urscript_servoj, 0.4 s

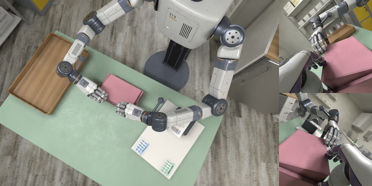R joints 50 39 -38 71 112 -82 -72, 588 -189 103, -1 42 -91, 3 91 42, 71, tips 12 10 126, 21 95 126, 6 96 126, -13 96 122, -27 95 107. L joints 48 25 -46 88 90 -58 -43, 573 -13 102, 7 -42 -91, -19 89 -42, 75, tips 13 -6 125, 21 -95 126, 6 -97 126, -12 -96 121, -28 -96 106. Torso joints 701. Base. Camera 650 124 1055, -19 -13 -97, -56 83 -1
servoj([0.8795, 0.6768, -0.6572, 1.2336, 1.9613, -1.4302, -1.2600]) # right
rq_move(67) # right
set_thumb([0.012, 0.010, 0.126]) # right
set_index([0.021, 0.095, 0.126]) # right
set_middle([0.006, 0.096, 0.126]) # right
set_ring([-0.013, 0.096, 0.122]) # right
set_little([-0.027, 0.095, 0.107]) # right
servoj([0.8463, 0.4436, -0.8060, 1.5314, 1.5707, -1.0112, -0.7423]) # left
rq_move(55) # left
set_thumb([0.013, -0.006, 0.125]) # left
set_index([0.021, -0.095, 0.126]) # left
set_middle([0.006, -0.097, 0.126]) # left
set_ring([-0.012, -0.096, 0.121]) # left
set_little([-0.028, -0.096, 0.106]) # left
set_torso([0.701])
set_base([0.000, 0.000, 0.0000])

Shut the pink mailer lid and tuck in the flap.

servoj([0.8594, 0.6406, -0.6654, 1.1571, 1.9397, -1.4284, -1.3288]) # right
rq_move(35) # right
set_thumb([0.015, -0.003, 0.124]) # right
set_middle([0.004, 0.095, 0.125]) # right
set_little([-0.028, 0.097, 0.107]) # right
servoj([0.8115, 0.4249, -0.8110, 1.4725, 1.5735, -0.9957, -0.8165]) # left
rq_move(39) # left
set_thumb([0.014, 0.001, 0.124]) # left
set_index([0.021, -0.096, 0.125]) # left
set_middle([0.004, -0.094, 0.125]) # left
set_little([-0.028, -0.097, 0.106]) # left
